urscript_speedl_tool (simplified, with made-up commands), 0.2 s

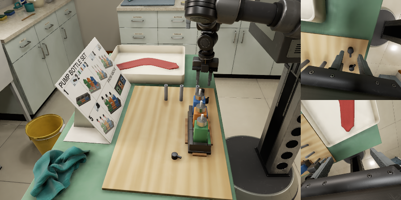R 190 395 1204, 0 100 0, 34 0 94, 110. L 227 599 951, 0 100 -1, 97 0 -23, 41. Camera 668, -2 59 81, 100 4 0

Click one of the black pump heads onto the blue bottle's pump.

right: speedl(in_tool([0.000, 0.000, 0.000, 0.00, 0.00, 0.00]), a=5)
right: rq_move(0)
left: speedl(in_tool([0.002, 0.002, 0.022, 0.00, 0.01, -0.01]), a=5)
left: rq_move(160)
